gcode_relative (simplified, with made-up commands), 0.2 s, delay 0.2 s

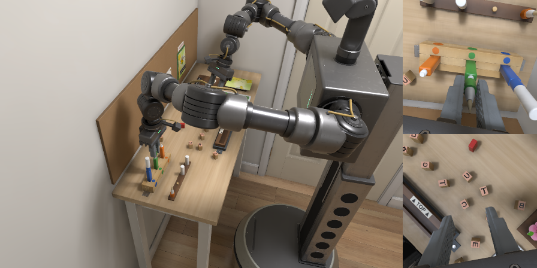R 482 -201 154, 24 29 -93, 77 -63 0, 40. L 629 190 121, 0 0 -100, 19 98 0, 15. Base. Camera 334 948 923, 12 -74 -66, -98 -19 3

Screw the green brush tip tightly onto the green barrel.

T2 G91 G1 X-0.7 Y1.1 Z-4.2 A0.0 B0.0 C0.0 S9.0
